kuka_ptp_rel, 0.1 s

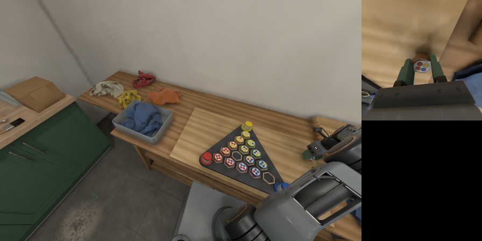R joints 38 44 77 0 59 -56, 497 -336 47, 0 0 -100, 32 -95 0, 38. Torso joints 511. Base. Camera 12 194 635, 60 23 -76, 36 -93 0

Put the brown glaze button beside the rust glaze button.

PTP_REL {A1 -1.24, A2 -3.35, A3 4.51, A4 -0.21, A5 -1.05, A6 2.48}
GRIP(30.0)
